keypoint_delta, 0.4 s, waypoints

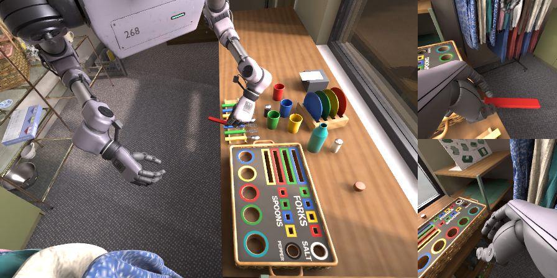R -217 578 376, 64 69 33, 34 14 -93, 26, tips 15 26 125, 22 67 125, 5 67 125, -13 68 122, -33 68 109. L 22 676 652, -51 84 18, 18 -10 98, 2, tips 14 -35 124, 22 -60 125, 5 -45 63, -12 -43 55, -28 -40 51. Base. Camera 851, -7 77 64, 100 9 0

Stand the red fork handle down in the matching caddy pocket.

R500500500501501496498499504t500500500i500500500m500500500r500500500l500500500 L500500500498500495500499504t507476490i498524489m500500501r500500500l500500500 B518446439
